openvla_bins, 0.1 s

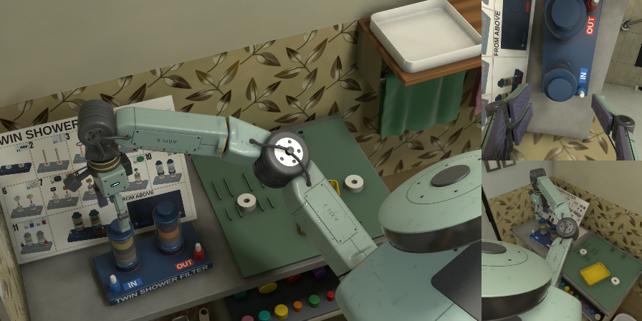R -257 105 1654, 4 70 71, 48 61 -63, 74. Base. Camera 1443, -3 -70 -71

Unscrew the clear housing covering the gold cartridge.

129 132 133 128 128 128 158 128 128 128
